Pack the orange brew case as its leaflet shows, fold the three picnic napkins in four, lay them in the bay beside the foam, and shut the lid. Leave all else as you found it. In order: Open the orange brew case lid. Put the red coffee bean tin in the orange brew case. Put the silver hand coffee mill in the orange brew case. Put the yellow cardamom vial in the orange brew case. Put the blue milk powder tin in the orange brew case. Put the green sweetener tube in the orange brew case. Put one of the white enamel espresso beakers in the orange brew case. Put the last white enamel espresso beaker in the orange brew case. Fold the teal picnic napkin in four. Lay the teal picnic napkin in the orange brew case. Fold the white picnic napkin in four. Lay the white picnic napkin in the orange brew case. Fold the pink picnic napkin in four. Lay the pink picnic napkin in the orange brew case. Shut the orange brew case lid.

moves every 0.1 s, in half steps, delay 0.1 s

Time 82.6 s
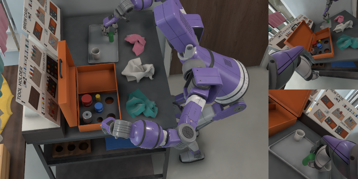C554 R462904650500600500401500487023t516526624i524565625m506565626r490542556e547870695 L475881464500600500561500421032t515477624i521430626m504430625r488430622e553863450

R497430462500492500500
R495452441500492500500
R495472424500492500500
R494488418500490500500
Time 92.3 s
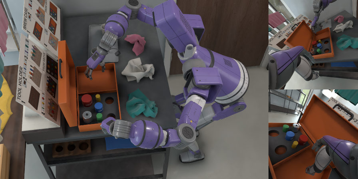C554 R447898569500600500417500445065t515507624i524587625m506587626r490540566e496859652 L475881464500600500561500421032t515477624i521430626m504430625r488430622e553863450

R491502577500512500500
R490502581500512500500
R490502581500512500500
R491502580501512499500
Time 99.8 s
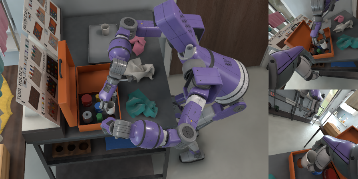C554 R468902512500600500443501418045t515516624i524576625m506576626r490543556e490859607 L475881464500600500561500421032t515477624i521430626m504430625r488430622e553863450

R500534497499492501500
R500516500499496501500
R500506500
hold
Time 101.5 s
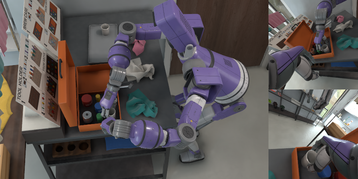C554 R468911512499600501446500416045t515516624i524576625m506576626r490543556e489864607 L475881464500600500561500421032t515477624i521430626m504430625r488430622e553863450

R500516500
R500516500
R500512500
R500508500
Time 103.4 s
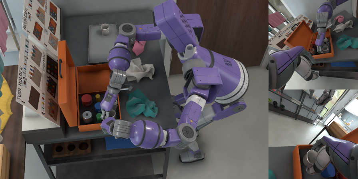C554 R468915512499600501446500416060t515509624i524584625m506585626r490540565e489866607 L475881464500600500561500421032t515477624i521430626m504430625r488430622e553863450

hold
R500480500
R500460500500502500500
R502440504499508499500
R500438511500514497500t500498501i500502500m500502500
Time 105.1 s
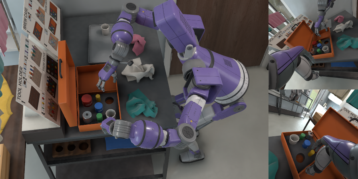C554 R464898550500600500422500438065t515506624i524587625m507587625r490541566e493856643 L475881464500600500561500421032t515477624i521430626m504430625r488430622e553863450

R491502582501518499500
R491502582500518500500
R494502582500518500500e532500560
R494502582501516499500
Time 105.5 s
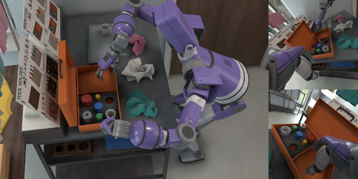C554 R462899568500600499414499449065t515506624i524587625m507587625r490541566e499857657 L475881464500600500561500421032t515477624i521430626m504430625r488430622e553863450

R493500581501516499500
R491502582500518500500
R491502582500518500500
R491502585500518500500
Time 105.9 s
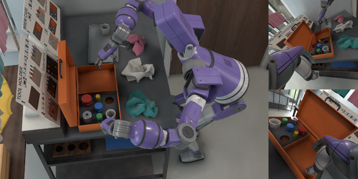C554 R461899585500600499408500460065t515506624i524587625m507587625r490541566e507859669 L475881464500600500561500421032t515477624i521430626m504430625r488430622e553863450

R491500582501518499500
R493502581503518500500e544506544
R493502581501518501500e545502540
R493500581500518500500
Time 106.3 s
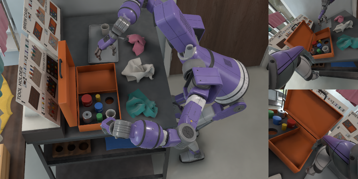C554 R459899602500600500404500472065t515506624i524587625m507587625r490541566e516861678 L475881464500600500561500421032t515477624i521430626m504430625r488430622e553863450

R490500584500518500500
R490502584501518499500
R491502582501518499500
R493502584500518500500
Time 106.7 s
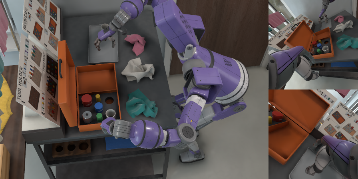C554 R457899619500600500401500485065t515506624i524587625m507587625r490541566e525864685 L475881464500600500561500421032t515477624i521430626m504430625r488430622e553863450

R493502584500518500500
R491502582500518500500
R491500582501518501500
R493500584501518501500
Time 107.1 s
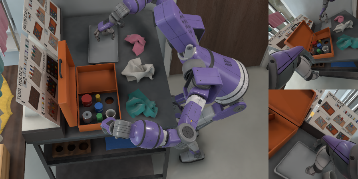C554 R455900636500600499400500497065t515506624i524587625m507587625r490541566e534867690 L475881464500600500561500421032t515477624i521430626m504430625r488430622e553863450

R493502584501518499500
R491502582501518499500
R491502582500518500500
R494504579500516500500
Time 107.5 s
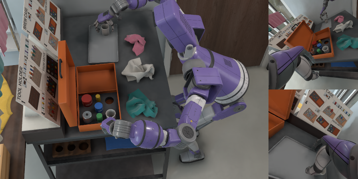C554 R454900654500600500401500510065t515506624i524587625m507587625r490541566e540868693 L475881464500600500561500421032t515477624i521430626m504430625r488430622e553863450

R494514568500514500500
R495528553501510501500
R496534545501508501500
R497536541500506500500
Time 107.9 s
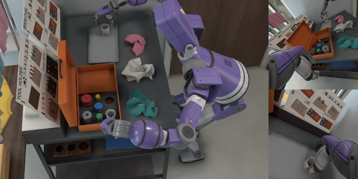C554 R452904667500600500402500519065t515506624i524587625m507587625r490541566e544870694 L475881464500600500561500421032t515477624i521430626m504430625r488430622e553863450

R498542526500504500500
R499548510
R500540500
R501526499
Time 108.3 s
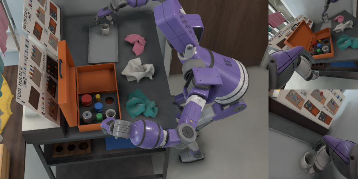C554 R452913671500600500402500521065t515506624i524587625m507587625r490541566e546871694 L475881464500600500561500421032t515477624i521430626m504430625r488430622e553863450

R500512500
hold
hold
Rt500504500i500497500m500497500
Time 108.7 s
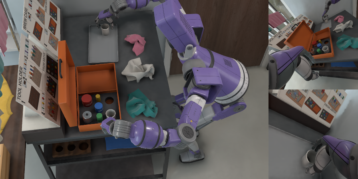C554 R452915671500600500402500521065t515506624i524587625m507587625r490541566e546871694 L475881464500600500561500421032t515477624i521430626m504430625r488430622e553863450

Rt500506500i500495500m500495500
Rt500506500i500495500m500495500
Rt500505500i500495500m500495500
Rt500505500i500495500m500495500
Ri500495500m500495500
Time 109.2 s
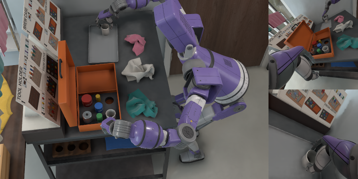C554 R452915671500600500402500521052t515513624i524581625m506581626r490541566e546871694 L475881464500600500561500421032t515477624i521430626m504430625r488430622e553863450

Rt500504500i500495500m500495500
Rt500499500i500495500m500494500
Rt500502500i500499500m500499499
Rt500508500i499498500m500498499r500500499
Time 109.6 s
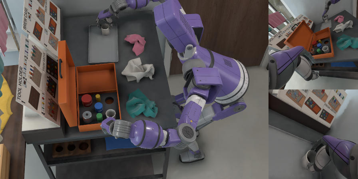C554 R452915671500600500402500521047t515513624i524576626m506576626r490541566e546871694 L475881464500600500561500421032t515477624i521430626m504430625r488430622e553863450

Rt501514498i499497499m500497498r500500497
hold
Rt501513498i500493499m500493499r500500497
Rt501511499r500500497
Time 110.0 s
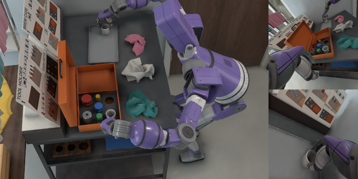C554 R452915671500600500402500521045t515517624i524577625m507577625r490541563e546871694 L475881464500600500561500421032t515477624i521430626m504430625r488430622e553863450

hold
Rr500500497
hold
Rt501513498r500501497
hold
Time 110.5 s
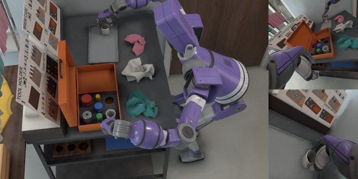C554 R452915671500600500402500521045t515516624i524576625m507576625r490541559e546871694 L475881464500600500561500421032t515477624i521430626m504430625r488430622e553863450

R500496500
R500484500t501512498r500501498
R500468500
R500444500
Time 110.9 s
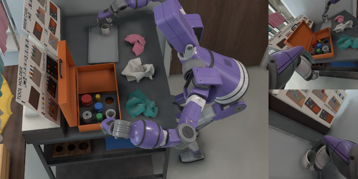C554 R452913671500600500402500521045t515516624i524576625m507576626r490542556e546871694 L475881464500600500561500421032t515477624i521430626m504430625r488430622e553863450

R500428497
R501424487500496500500
R502432474500492500500
R504446452500490500500e480482492 Le499500501
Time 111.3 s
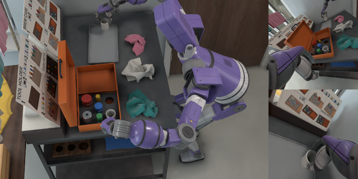C554 R452899670500600500402500520045t515516624i524576625m507576626r490542556e543869694 L475881464500600500561500421032t515477624i521430626m504430625r488430622e553863450

R506464432500490500500
R507482419500488500500
R507496416501486499500
R506498415500484500500
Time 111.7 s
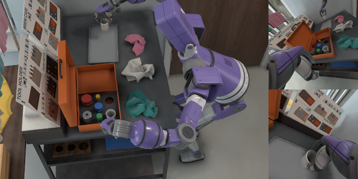C554 R454893656500600500401500512045t515516624i524576625m507576626r490542556e538867692 L475881464500600500561500421032t515477624i521430626m504430625r488430622e553863450

R507500416500484500500
R507500419499484499500
R509500415499484499500
R507500416500484500500
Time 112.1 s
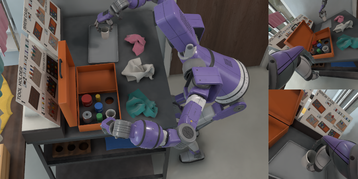C554 R455893638500600500400500500045t515516624i524576625m507576626r490542556e531866688 L475881464500600500561500421032t515477624i521430626m504430625r488430622e553863450

R507500416500484500500
R506500415500484500500
R507500416499484499500
R507500419499484499500
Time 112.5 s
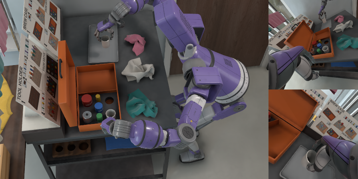C554 R457893619500600500401500488045t515516624i524576625m507576626r490542556e521865683 L475881464500600500561500421032t515477624i521430626m504430625r488430622e553863450

R507498419499486501500
R507500416499484501500
R507500416500484500500
R507500416500484500500
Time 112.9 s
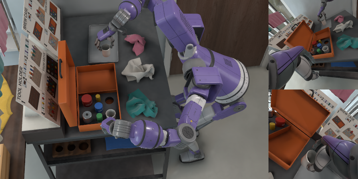C554 R458893604500600500403500478045t515516624i524576625m507576626r490542556e512864674 L475881464500600500561500421032t515477624i521430626m504430625r488430622e553863450

R506498418500486500500
R506498418500484500500e474438454 Le499500499
R507500416497484500500e477438454
R507496419499486501500e473464450 Le503498500
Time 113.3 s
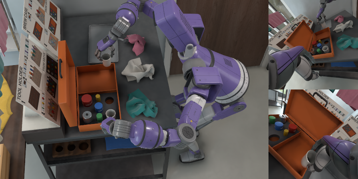C554 R459893586500600501406500467045t515516624i524576625m507576626r490542556e505855664 L475881464500600500561499421032t515477624i521430626m504430625r488430622e553863450

R509500418500484500500e464490442
R506498418500484500500e467490442
R507502419499484499500e468496437
R507500416499484501500e471496437
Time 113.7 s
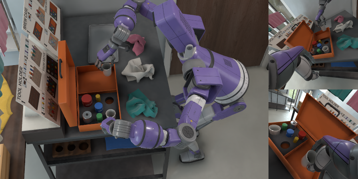C554 R461893569500600500410501457045t515516624i524576625m507576626r490542556e498853652 L475880464500600500561500421032t515477624i521430626m504430625r488430622e553863450

R507498416499484501500e475492436
R507498416499484501500
R507504419500486500500
R506516423500488500500
